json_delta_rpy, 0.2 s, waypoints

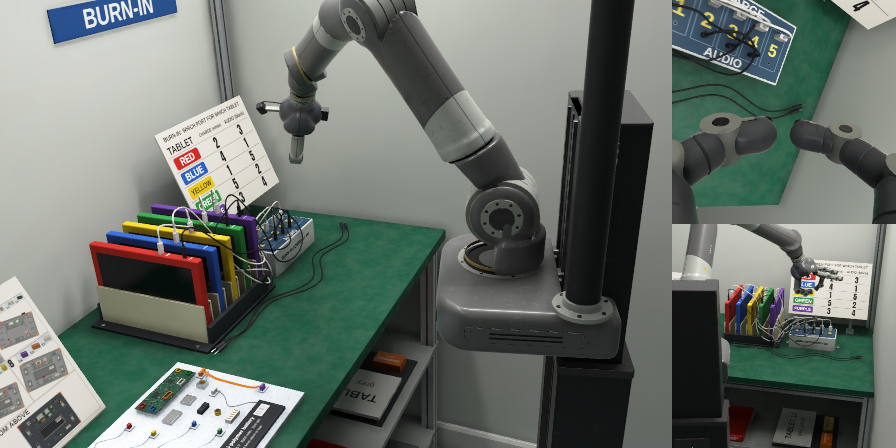R 543 -464 306, 25 -44 -86, 10 -87 48, 8, tips 0 -17 158, 30 125 157, 0 14 160, -30 125 157. Base. Camera 108 1139 854, 19 -89 -41, -98 -18 -6

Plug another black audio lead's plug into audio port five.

{"arm": {"position": {"x": -13.6, "y": -41.8, "z": -11.8}, "rotation": {"roll": 4.5, "pitch": 9.7, "yaw": 8.7}, "grip": 0.05, "thumb": {"thumb_x": 0.0, "thumb_y": 0.1, "thumb_z": 0.0}, "middle": {"middle_x": 0.0, "middle_y": 0.6, "middle_z": -0.4}, "ring": {"ring_x": 0.0, "ring_y": -0.7, "ring_z": 0.6}}, "base": {"forward": 0.1, "left": -0.1, "turn_left": 0.0}}
